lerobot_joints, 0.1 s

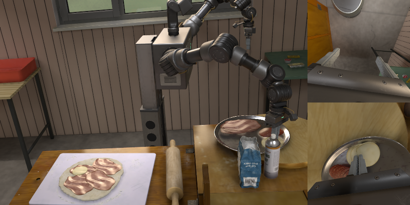R joints -56 144 5 68 -40 44 -20, 562 -591 156, -4 -6 -100, -62 -78 7, 3. L joints 139 36 -125 110 -74 35 157, 477 297 308, 0 0 -100, 0 100 0, 110. Torso joints 768. Base. Camera 378 -1934 978, -22 88 -43, 98 20 -9
{"right_j1.pos": -56.4, "right_j2.pos": 144.3, "right_j3.pos": 5.1, "right_j4.pos": 68.1, "right_j5.pos": -39.7, "right_j6.pos": 44.1, "right_j7.pos": -19.6, "right_grip.pos": 3, "left_j1.pos": 138.9, "left_j2.pos": 36.0, "left_j3.pos": -124.6, "left_j4.pos": 110.3, "left_j5.pos": -74.5, "left_j6.pos": 34.7, "left_j7.pos": 157.2, "left_grip.pos": 100, "t1.pos": 767.8, "forward.pos": 0.0, "left.pos": 0.0, "turn_left.pos": 0.0}

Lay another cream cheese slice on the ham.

{"right_j1.pos": -56.6, "right_j2.pos": 144.2, "right_j3.pos": 5.1, "right_j4.pos": 67.9, "right_j5.pos": -39.5, "right_j6.pos": 44.2, "right_j7.pos": -19.7, "right_grip.pos": 0, "left_j1.pos": 138.9, "left_j2.pos": 35.9, "left_j3.pos": -124.6, "left_j4.pos": 110.2, "left_j5.pos": -74.5, "left_j6.pos": 34.8, "left_j7.pos": 157.1, "left_grip.pos": 100, "t1.pos": 767.6, "forward.pos": 0.1, "left.pos": 0.0, "turn_left.pos": 0.0}
